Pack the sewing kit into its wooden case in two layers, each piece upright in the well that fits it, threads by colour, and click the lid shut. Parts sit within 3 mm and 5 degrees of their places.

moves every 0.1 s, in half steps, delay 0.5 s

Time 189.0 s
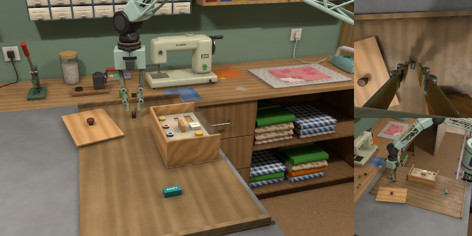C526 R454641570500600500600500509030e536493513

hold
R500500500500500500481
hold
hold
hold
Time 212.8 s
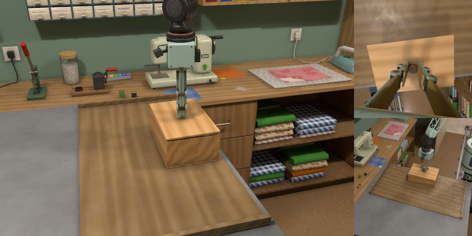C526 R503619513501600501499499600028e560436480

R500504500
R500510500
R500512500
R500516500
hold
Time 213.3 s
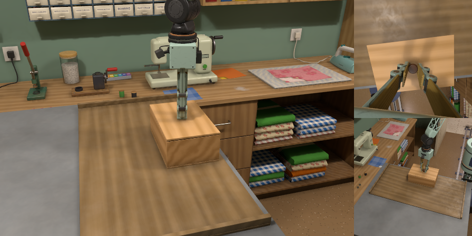C526 R504620513499600500499500600028e561437481

hold
R500508500
R500502500500500500522
hold
hold
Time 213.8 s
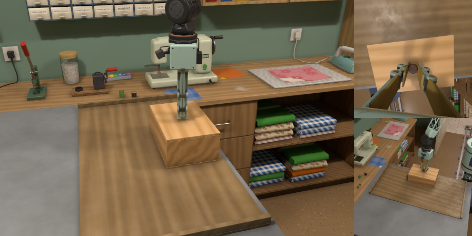C526 R504620513499600500499500600028e561437482

hold
R500500500
hold
R500494500
R500476500
R500452500
R500424500
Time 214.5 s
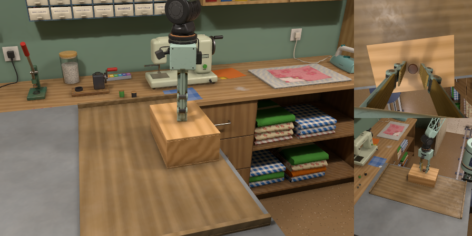C526 R504621513499600500499500600051e560437482

R500408500
R500402500
R500410500
R500432502
R500454500
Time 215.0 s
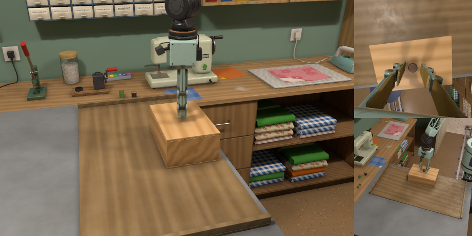C526 R503616513499600500499500600050e563434480

R500478500498500498500
hold
hold
hold
hold
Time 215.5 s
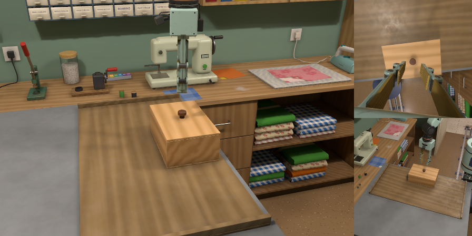C526 R504593513499600500499500600050e575423473

hold
hold
hold
hold
hold
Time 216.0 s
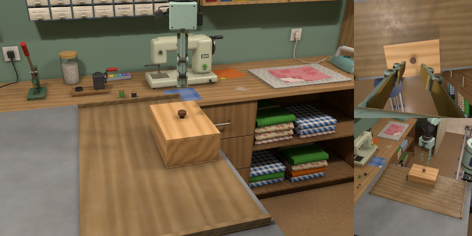C526 R504590513499600500499500600050e576422473

hold
hold
hold
hold
hold
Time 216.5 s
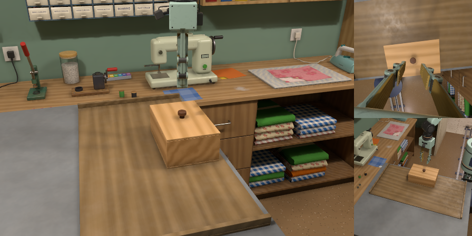C526 R504590513500600500499500600050e576422473

hold
hold
hold
hold
hold
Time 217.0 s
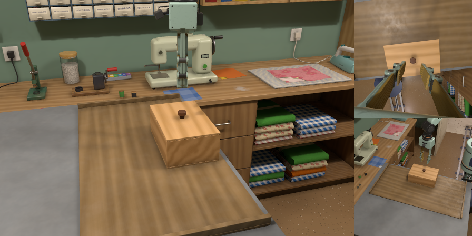C526 R504590513500600500499500600050e576422473

done
